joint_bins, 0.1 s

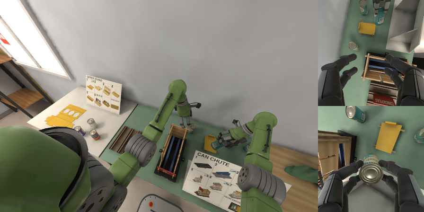R joints 13 18 50 29 76 -140 119, 563 -219 198, -14 40 -91, 27 -87 -42, 34, tips 19 -24 146, 18 25 146, -18 27 146, -18 -26 146. L joints -11 1 72 45 72 -139 81, 554 24 312, 9 -33 -94, -99 -16 -3, 67, tips 18 42 147, 18 -42 146, -18 -42 146, -18 42 147. Torso joints 830. Base. Camera 107 28 877, 64 26 -73, 37 -93 0

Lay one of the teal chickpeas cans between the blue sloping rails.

128 125 131 129 129 127 129 38 128 128 128 128 128 128 128 128 128 128 128 128 128 125 130 129 129 127 129 137 128 128 128 128 128 128 128 128 128 128 128 128 128 143 128 128
